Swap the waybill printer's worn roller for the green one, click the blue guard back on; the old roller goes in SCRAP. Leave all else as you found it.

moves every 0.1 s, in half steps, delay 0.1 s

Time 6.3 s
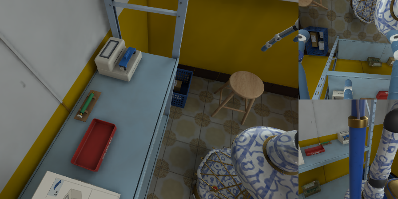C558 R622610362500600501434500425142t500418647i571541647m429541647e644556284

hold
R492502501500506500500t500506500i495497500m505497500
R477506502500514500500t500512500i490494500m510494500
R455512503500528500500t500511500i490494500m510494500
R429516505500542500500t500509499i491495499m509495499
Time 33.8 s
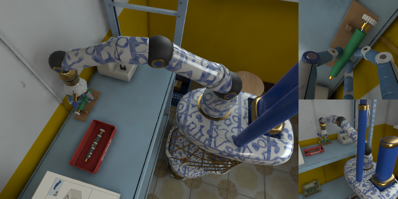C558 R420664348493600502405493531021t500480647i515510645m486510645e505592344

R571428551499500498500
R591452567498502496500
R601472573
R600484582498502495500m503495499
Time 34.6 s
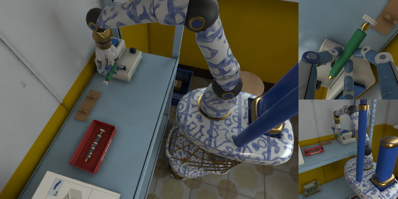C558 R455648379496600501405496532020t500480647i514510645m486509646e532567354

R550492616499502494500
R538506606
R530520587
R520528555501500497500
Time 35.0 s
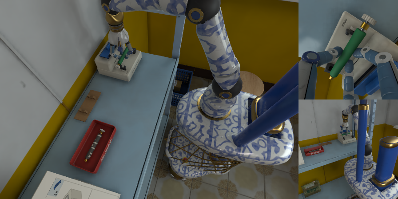C558 R465648401499600500406499533020t500480647i514510645m487510645e535567361

R510528526
hold
R501506502
hold
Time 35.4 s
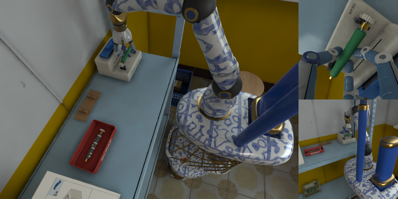C558 R467653407500600500406500533020t500480647i514510645m487510645e533569365

hold
R500508500496502502500
R501520502493502503500
R501526502
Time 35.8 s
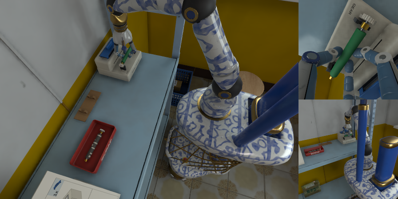C558 R467655407499600498406500534020t500480647i514510645m487510645e533569366

R501526502496500502500
R500522500
R500518500
R500510500
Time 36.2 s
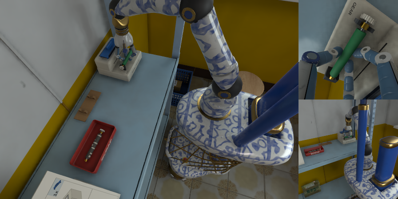C558 R466660407498600496406500534020t500480647i514510645m487510645e532570367

hold
hold
Rt500505498i497497499m502497499
Rt500502499i499499499m501499499
Rt500499500i501500500m499500500
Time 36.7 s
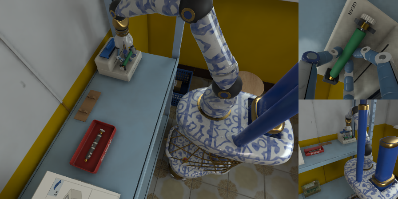C558 R466660407498600496406500534020t500480647i514510645m487510645e532570367

Rt500499500i501501500m499500500
Rt500498500i502501500m498501500
Rt500498500i502501500m498501500
Rt500495499i505503500m494503500
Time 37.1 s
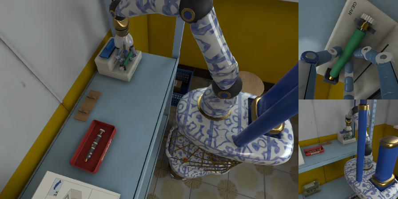C558 R466660407498600496406500534023t500478647i515511645m485511645e532570367

Rt500496500i506502501m494502501
Rt500497500m494502501
Ri504501501m496501501
R500498500
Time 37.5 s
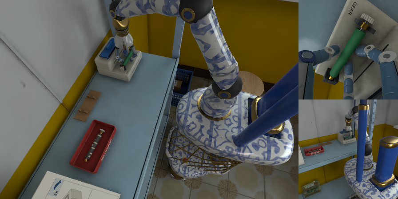C558 R467660407498600496406500534034t500473647i521513646m480513646e532570367

R500488500
R500472500
R498450501
R494428501
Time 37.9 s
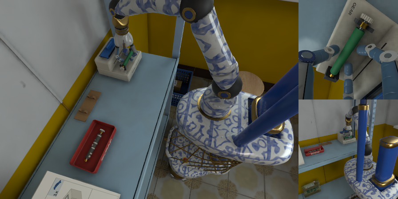C558 R467656407498600496406500534037t500473647i523513646m478513646e533569366

R480410505
R465404509502500499500
R437418515503500497500
R417442520504500498500
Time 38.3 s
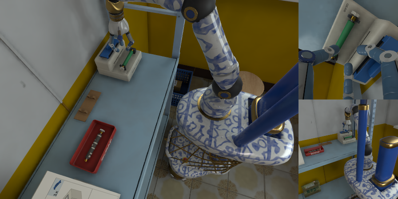C558 R461637408498600497406499534037t500473647i523513646m477513646e529572368

R415476520504498498500
R430504516504498498500
R458520508
R480526505
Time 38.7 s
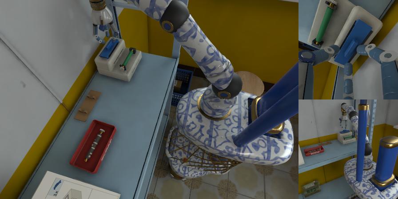C558 R446633412500600500406501533037t500473647i523513646m477513646e515587374

R495516502
hold
hold
hold
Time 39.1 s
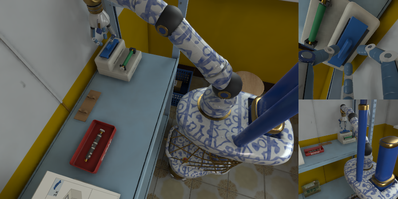C558 R444636412500600500406500533037t500473647i523513646m477513646e515587374

R502514499
R503528501
R503532503
R503528503
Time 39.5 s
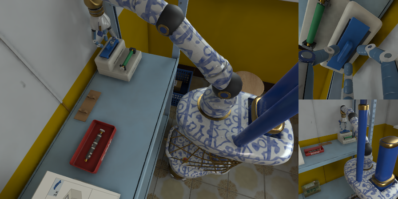C558 R445640413500600500406500533037t500473647i523513646m477513646e515586374

R503518501
hold
hold
hold
Rt500506500i496497501m504498501
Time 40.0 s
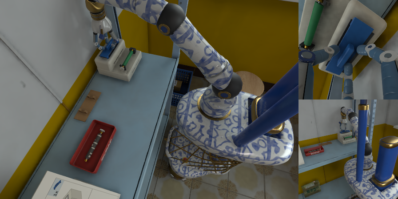C558 R445643413500600500406500533037t500473647i523513646m477513646e516585373

Rt500512500i491495501m508495501
Rt500503499i497498499m502498499
Rt500507497i492495496m508495496
Rt500503500i496498500m504498500
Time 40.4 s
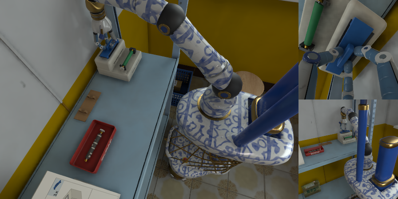C558 R445643413500600500406500533023t500481646i517510646m483510645e516585373

Rt500502500i497499500m502499500
Rt500504499i495497498m504497499
Rm504497497
R502494499t500505498i495496497m505496497
R507484497t500505498i496497498m504497498
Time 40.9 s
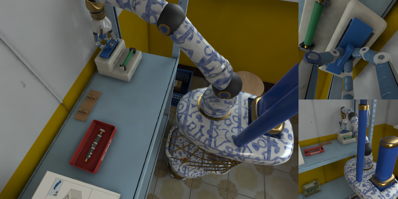C558 R445643413500600500406500533015t500483646i513508645m487508645e516585373

R525478491i497497499m503497499
R548480485i496497499
R573486476e563432459
R592494470
